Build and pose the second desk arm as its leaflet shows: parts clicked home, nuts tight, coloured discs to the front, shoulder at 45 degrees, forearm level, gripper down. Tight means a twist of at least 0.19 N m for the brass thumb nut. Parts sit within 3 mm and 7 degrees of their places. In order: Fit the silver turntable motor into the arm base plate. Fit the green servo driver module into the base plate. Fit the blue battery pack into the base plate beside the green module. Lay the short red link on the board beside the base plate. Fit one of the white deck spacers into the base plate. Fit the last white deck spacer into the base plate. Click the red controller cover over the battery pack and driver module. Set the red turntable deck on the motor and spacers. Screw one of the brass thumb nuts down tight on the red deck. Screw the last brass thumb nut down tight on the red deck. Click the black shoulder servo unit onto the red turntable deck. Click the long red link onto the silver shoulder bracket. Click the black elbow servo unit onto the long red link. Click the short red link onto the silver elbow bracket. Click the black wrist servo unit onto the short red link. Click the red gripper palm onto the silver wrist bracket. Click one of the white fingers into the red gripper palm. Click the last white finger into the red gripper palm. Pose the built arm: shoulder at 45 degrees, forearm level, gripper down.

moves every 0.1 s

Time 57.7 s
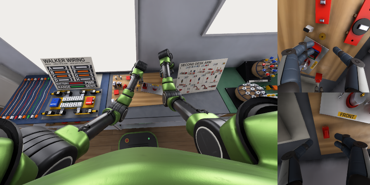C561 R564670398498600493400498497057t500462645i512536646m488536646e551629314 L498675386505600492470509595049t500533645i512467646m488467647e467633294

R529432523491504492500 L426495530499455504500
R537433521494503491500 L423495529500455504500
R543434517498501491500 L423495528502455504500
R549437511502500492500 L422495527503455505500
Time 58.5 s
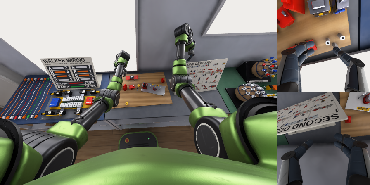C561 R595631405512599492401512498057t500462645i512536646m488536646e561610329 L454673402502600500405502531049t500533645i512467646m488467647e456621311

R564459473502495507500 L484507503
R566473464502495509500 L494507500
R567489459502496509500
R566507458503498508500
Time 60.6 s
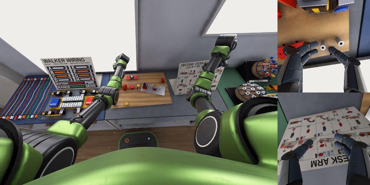C561 R637635382494600500400494494057t500462645i512536646m488536646e587620314 L451683403500600499403500525026t500521645i512478646m488478646e455619313

L499514499t500491497i500507498m500507498
L499508499t500481492i500515495m500515495
Lt500498500i500502500m500503500
Lt500508503i500495502m500495502
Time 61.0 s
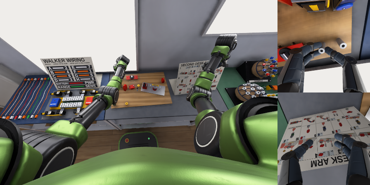C561 R637635382494600500400494494057t500462645i512536646m488536646e587620314 L451685403500600500403500525010t500512642i512485645m488486645e455618314

Lt500513505i500492503m500492503
Lt500507503i500496502m500495502
Lt500502501
Lm500500499
Lm500501500
hold
Li500500499
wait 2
L499499498t500494499i500505500m500506499
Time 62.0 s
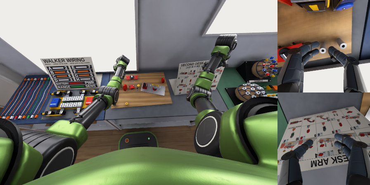C561 R637635382494600500400494494057t500462645i512536646m488536646e587620314 L451686403500600500403500525024t500521646i512480646m488480647e455618314

Lt500494500i500510501
Lt500495500i500504500m500506500
L499499498t500495500i500506500m500505500
Lt500497499i500504499m500502500
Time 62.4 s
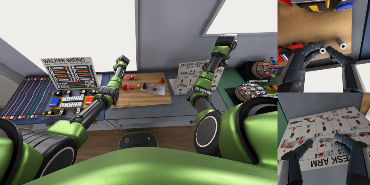C561 R637635382494600500400494494057t500462645i512536646m488536646e587620314 L451686403500600500403500525010t500514645i512487647m488487647e455618314

Lt500487494i500512496m500509496
Lt500497499i500502499m500502499
Lt500493498i500506498m500507498
Lt500487495i500511496m500511496
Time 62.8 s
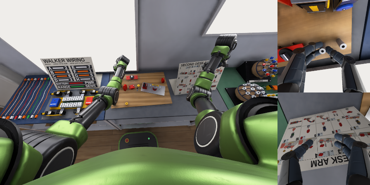C561 R637635382494600500400494494057t500462645i512536646m488536646e587620314 L451686403500600500403500525005t500511644i512490646m488489646e455619313

Lt500485493i500512494m500512495
Lt500489495i500510496m500510496
Lt500491496i500509496m500509497
Lt500492497i500508497m500508497
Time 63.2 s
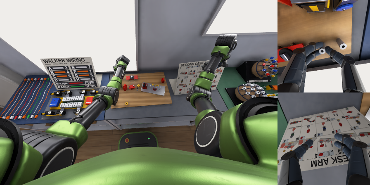C561 R637635382494600500400494494057t500462645i512536646m488536646e587620314 L451686403500600500403500525004t500511644i512490646m488489646e455619313

Li500507497
Lt500493497m500507497
hold
Lt500493497i500506497
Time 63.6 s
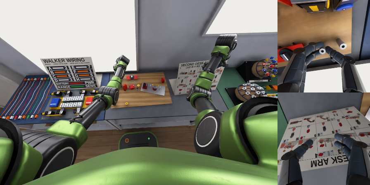C561 R637635382494600500400494494057t500462645i512536646m488536646e587620314 L451686403500600500403500525004t500511644i512490646m488490646e455619313

hold
L499495498
L499490498
L505484497500502500500
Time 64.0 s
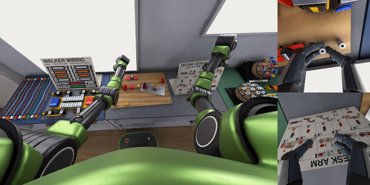C561 R637635382494600500400494494057t500462645i512536646m488536646e587620314 L451684403500600500403500525004t500511644i512490646m488490646e454619313

L515478496499506500500
L532478493497511500500
L552481489496516500500
L567486485496519500500
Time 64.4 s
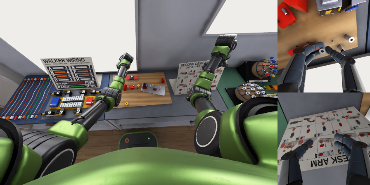C561 R637635382494600500400495494057t500462645i512536646m488536646e587620314 L463678401500600497407501537004t500511644i512490646m488490646e458620312

L575488483496521499500
L577489480497521499500
L577489479497521498500
L577489477498521498500
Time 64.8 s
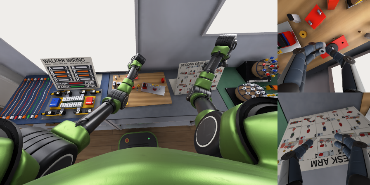C561 R637635382494600500400494494057t500462645i512536646m488536646e587620314 L487675395499600493418503557004t500511644i512490646m488490646e468620308

L577488475499521498500
L577488473499521498500
L576487471500521498500
L575487469500522497500
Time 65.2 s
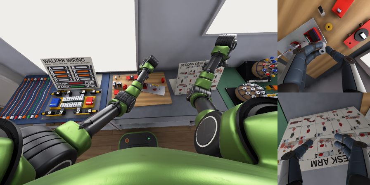C561 R637635382494600500400494494057t500462645i512536646m488536646e587620314 L512671387499600493434505575004t500511644i512490646m488490646e479620304

L574487467501522497500
L573487465501522497500
L571487463501523497500
L564488465502522497500
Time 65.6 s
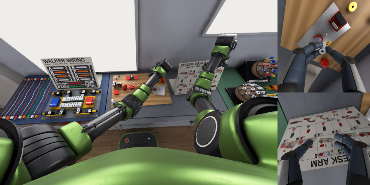C561 R637635382494600500400494494057t500462645i512536646m488536646e587620314 L536667376500600494455506589004t500511644i512490646m488490646e488619298

L553489470502520498500
L536495478502515498500
L520502488
L508506494
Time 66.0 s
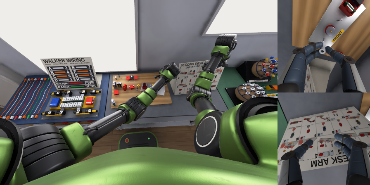C561 R637635382494600500400494494057t500462645i512536646m488536646e586620314 L548666370501600496470505595004t500511644i512490646m488490646e493619294

hold
hold
hold
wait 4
L498501499
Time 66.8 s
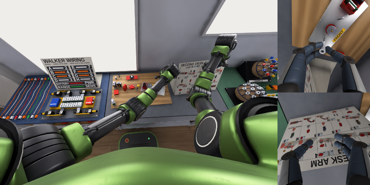C561 R637635382494600500400494494057t500462645i512536646m488536646e587620314 L548667370501600495470505595004t500511644i512490646m488490646e493619293

L498503499501501500500
L498505499
L498505499
L499505498
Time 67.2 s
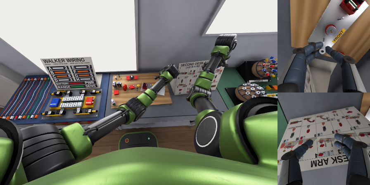C561 R637635382494600500400494494057t500462645i512536646m488536646e587620314 L548668370501600496471504596004t500511644i512490646m488490646e493620293

L499504499
L499504499
L499503499
hold
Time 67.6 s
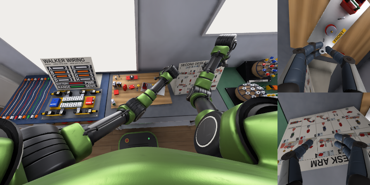C561 R637635382494600500400494494057t500462645i512536646m488536646e587620314 L548670370501600496471504596004t500511644i512490646m488490646e492620293

Lt500492497i500507498m500508497
hold
hold
L499503499
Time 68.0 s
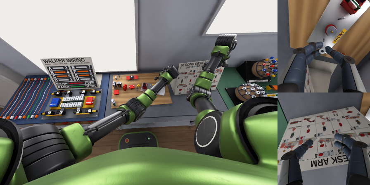C561 R637635382494600500400494494057t500462645i512536646m488536646e587620314 L548670370501600496471504596004t500511644i512490646m488490646e492620293

L499506499
L499508499
L499508499t500494497i500506497m500507497
L499506499i500505498
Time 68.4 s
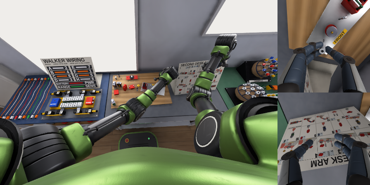C561 R637635382494600500400494494057t500462645i512536646m488536646e587620314 L548673370501600496471504596004t500511644i512490646m488490646e492620293

Lt500494498
Lt500492497i500506498
L499500499t500491496i500507497m500508496
Lm500508497
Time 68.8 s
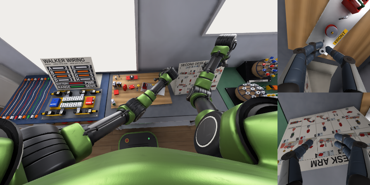C561 R637635382494600500400494494057t500462645i512536646m488536646e587620314 L548674370501600496471504596004t500511644i512490646m488490646e492621293

Lt500492497
Lt500492497
hold
L499502498
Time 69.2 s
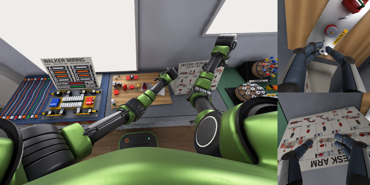C561 R637635382494600500400494494057t500462645i512536646m488536646e587620314 L548674370501600496471504596004t500511644i512490646m488490646e492621293

L499508498
L499515498
L499521499
L499522499
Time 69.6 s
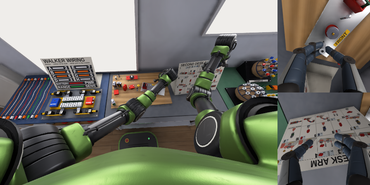C561 R637635382494600500400494494057t500462645i512536646m488536646e587620314 L548678370501600496471504596004t500511644i512490646m488490646e492621293

L498519499
L498514499
L499509499
L499505499
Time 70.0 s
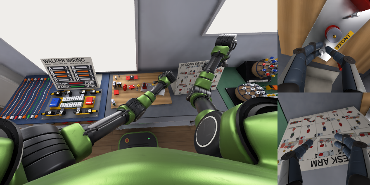C561 R637635382494600500400494494057t500462645i512536646m488536646e587620314 L548684370501600496471504596004t500511644i512490646m488490646e492620293

L499502499
hold
Lt500490496i500508497m500509496
Lt500489495i500509496m500510495
Lt500487495i500510496m500512495
Lt500491496i500508497m500509497
Lt500497499i500503499m500503499
L498499499t500501500i500499500m500499500
Lt500502500i500498500m500498500
R498498500 L498498499t500503500i500497500m500497500
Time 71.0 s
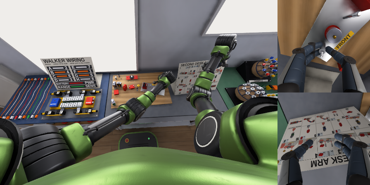C561 R637635382494600500400494494057t500462645i512536646m488536646e587620314 L548684370501600496471504596008t500513644i512488646m488488646e492620293

R492494504503502500500 L499493499t500504500i500496500m500496500
R484488509507504501500 L499485499t500507500i500492500m500493500
R472480517512507502500 L499474500t500506501m500493500
R461475525517510504500 L498467501500497499500m500495500
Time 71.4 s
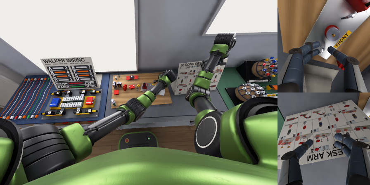C561 R632631386493599509400494498057t500462645i512536646m488536646e585620315 L548679370501600496471504596021t500519645i512481646m488481646e492621293

R450472532521512505500 L492469504498484495500t500502501
R442473536524515507500 L485476509496467489500
R435478537525517508500 L474487515495452485500
R431485537525518510500 L466496521494443483500
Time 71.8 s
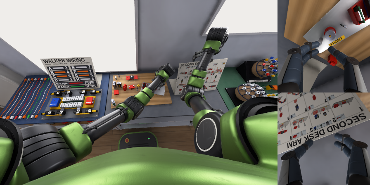C561 R613623398490593536402485512057t500462645i512536646m488536646e578621317 L543672374515599495440513579024t500520645i512480646m488480646e490620295

R429493535524520511500 L458503525494439483500
R428501531523521513500 L453506527494438483500
R428509526522523514500 L450508528494438484500
R427516522521524515500 L448509528494438485500
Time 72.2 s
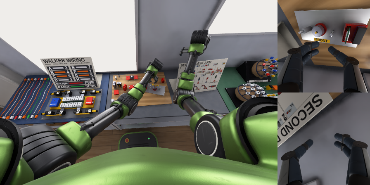C561 R590624409490579560410467529057t500462645i512536646m488536646e568626315 L530675382534594506408532522024t500521645i512480646m488480646e482621301

R427521517519525517500 L446510527494439486500
R427526513517525519500 L445510527494439487500
R428528508515525520500 L445509526494439487500
R428530503513525521500 L445508525494439488500
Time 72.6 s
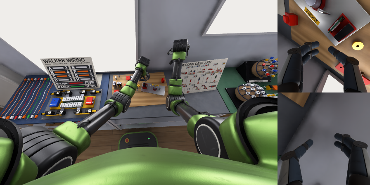C561 R567632414495565576430443543057t500462645i512536646m488536646e556633309 L513678392537589526421545458024t500521645i512480646m488480646e472622305

R428530498511525522500 L444507523494440488500
R428530494510525523500 L443506521493440489500
R428530490507525524500 L442504518492440489500
R428530487505524525500 L441502516491440489500
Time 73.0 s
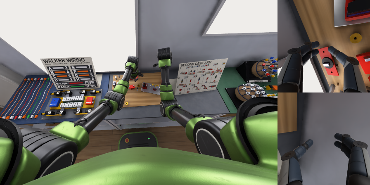C561 R544642413502556583461424552057t500462645i512536646m488536646e547638301 L494680399526588541471547417024t500521645i512480646m488480646e463623307

R429529483502524525500 L441499512490440490500
R429528480500524525500 L441497510488440490500
R429526476497524524500 L441494506487440491500
R430525473495524524500 L440493504486441491500
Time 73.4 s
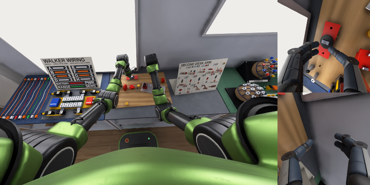C561 R521651407509557581497418558057t500462645i512536646m488536646e540640297 L475679403507591541535536413024t500521645i512480646m488480646e454623309

R430523470492524524500 L441491502486441491500
R431522468489524523500 L442491501485440491500
R431520465487524522500 L444490499485440490500
R432518463485524521500 L445490498484439490500
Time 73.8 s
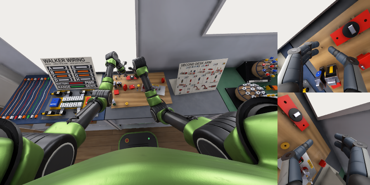C561 R499658396514569571533429562057t500462645i512536646m488536646e533640295 L456677403495597525585518451024t500521645i512480646m488480646e445623311

R433516461483524520500 L449489497484439489500
R433515460482524520500 L455488497484440489500
R434514460481524519500 L466489498486447490500
R435515458479525519500 L477492499489457492500
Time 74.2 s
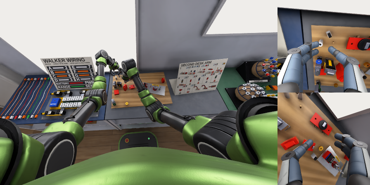C561 R478664383514584552563452561057t500462645i512536646m488536646e526637296 L442674402497600505599503510024t500521645i512480646m488480646e437622311

R435514458478526518500 L488499499493473495500
R436516458477527518500 L495505499496486497500
R438518459475529517500
R442522461474531517500 L501503499
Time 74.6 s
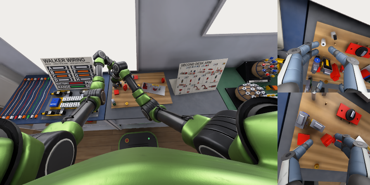C561 R457670369509597524587480546057t500462645i512536646m488536646e519633297 L440675402500600500596500528024t500521645i512480646m488480646e435621311

R452524468476530514500
R466526477479526511500
R481523487486517507500
R492518494
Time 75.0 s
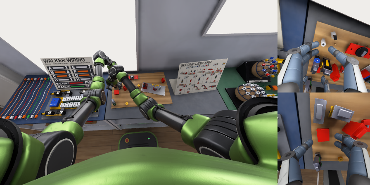C561 R445678361502600501597498524057t500462645i512536646m488536646e516631298 L440675402500600500596500528024t500521645i512480646m488480646e435621311

R498511498498504502500
hold
R501502499
hold
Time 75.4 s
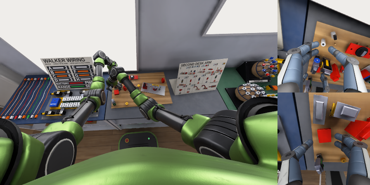C561 R445680361501600500598499522057t500462645i512536646m488536646e516631298 L440675402500600500596500528024t500521645i512480646m488480646e435622311

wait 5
R502499499 L502499499
hold
hold
R502499500
hold
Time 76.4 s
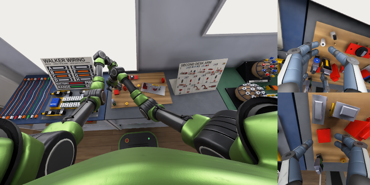C561 R445680361501600500598499522057t500462645i512536646m488536646e516632298 L441675402500600500596500528024t500521645i512480646m488480646e435621311

hold
R501499499
R501504498500500501500 L501501498
R501512498 L501505498
R501519498 L501513497
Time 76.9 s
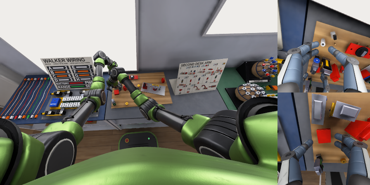C561 R445682361500600500598500521057t500462645i512536646m488536646e517632297 L441676402500600500596500528024t500521645i512480646m488480646e435622311

R501523498 L501520498501500501500
R501521499 L501523498
R501517499 L501521498
R501510499 L501516498
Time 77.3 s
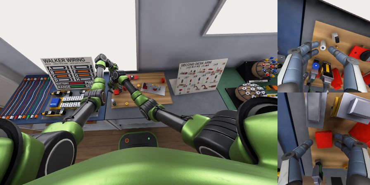C561 R445689361500600500598500522057t500462645i512536646m488536646e517632297 L441683402499600500596500528024t500521645i512480646m488480646e435622311

L501510499
L501506499
R501500499
hold
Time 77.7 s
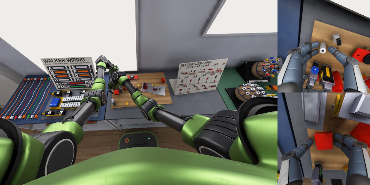C561 R445690361500600500598500522057t500462645i512536646m488536646e517632297 L441686402499600500596500528024t500521645i512480646m488480646e435622311

hold
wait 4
Rt500505500i500495500m500495500 Lt500495500i500507500m500507500
Li500509500m500510500
Rt500505500i500495500 Lt500495500i500504500m500506500
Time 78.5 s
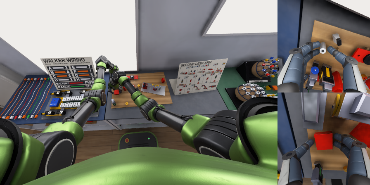C561 R445690361500600500598500522050t500466645i512533647m488533646e517632297 L441686402499600500596500528016t500517646i512485646m488484646e435622311

Rt500505500i500495500m500496500 Lt500495500i500504500m500504500
Rt500505500i500495500m500496500 Lt500496498i500502499m500502499
Rt500505500i500495500m500496500 Lt500486494i500511496m500510496
Rt500500501i500499500m500496500 Lt500496498i500502499m500502499
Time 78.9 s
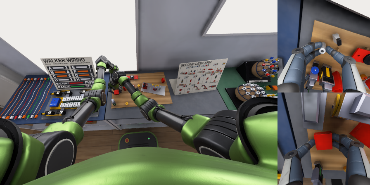C561 R445690361500600500598500522042t500470645i512529647m488529646e517632297 L441686402499600500596500528006t500511644i512489646m488489645e435622311

Rt500506499i500495499 Lt500488496i500509497m500509497
Rt500520493i500485496m500486496 Lt500479489i500517492m500517492
Rt500532486i500476492m500477492 Lt500475486i500521490m500521490
Rt500533484i500473490m500473490 Lt500478487m500520490
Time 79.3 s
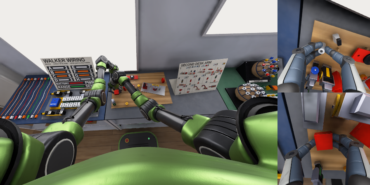C561 R445690361500600500598500522038t500473644i512528646m488528646e517632297 L441686402499600500596500528002t500509643i512489645m488490645e435622311

Rt500532485i500471489m500472490 Lt500481489i500519491m500518491
Rt500531486 Lt500482490i500517492m500518492
Lt500483491m500517492
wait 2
Lt500483492i500516493
